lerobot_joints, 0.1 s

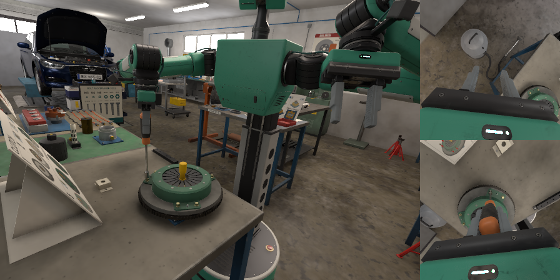R joints 78 25 -77 97 -100 100 102, 584 -62 248, 1 -1 -100, -53 -85 0, 29. L joints 64 81 -45 126 71 -97 -116, 502 456 384, 43 21 -88, 42 -91 0, 45. Torso joints 731. Base. Camera 948 489 445, -74 -59 -33, -64 76 9
{"right_j1.pos": 78.5, "right_j2.pos": 24.5, "right_j3.pos": -76.8, "right_j4.pos": 96.7, "right_j5.pos": -100.4, "right_j6.pos": 99.7, "right_j7.pos": 102.3, "right_grip.pos": 26, "left_j1.pos": 64.1, "left_j2.pos": 81.2, "left_j3.pos": -44.7, "left_j4.pos": 126.0, "left_j5.pos": 71.4, "left_j6.pos": -96.7, "left_j7.pos": -116.3, "left_grip.pos": 41, "t1.pos": 730.9, "forward.pos": 0.0, "left.pos": 0.0, "turn_left.pos": 0.0}

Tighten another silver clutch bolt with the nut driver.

{"right_j1.pos": 79.5, "right_j2.pos": 24.6, "right_j3.pos": -78.1, "right_j4.pos": 96.7, "right_j5.pos": -99.6, "right_j6.pos": 98.4, "right_j7.pos": 76.6, "right_grip.pos": 0, "left_j1.pos": 64.1, "left_j2.pos": 81.2, "left_j3.pos": -44.7, "left_j4.pos": 126.0, "left_j5.pos": 71.4, "left_j6.pos": -96.7, "left_j7.pos": -116.3, "left_grip.pos": 41, "t1.pos": 730.9, "forward.pos": -0.1, "left.pos": -0.2, "turn_left.pos": 0.0}
